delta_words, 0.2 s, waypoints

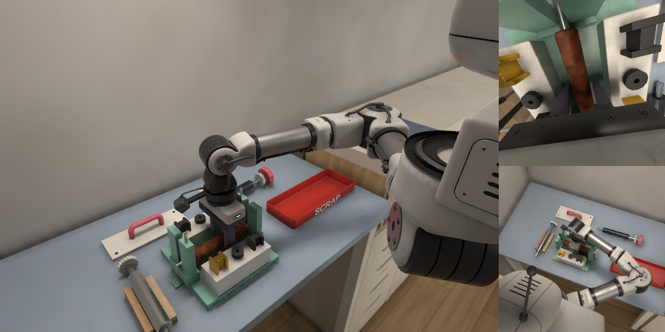R -60 505 530, 0 100 0, -65 0 76, 38. Base. Camera 555, 0 50 87, 100 0 0

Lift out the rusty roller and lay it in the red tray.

R right 0 tipaway 0 close 38 B500500500
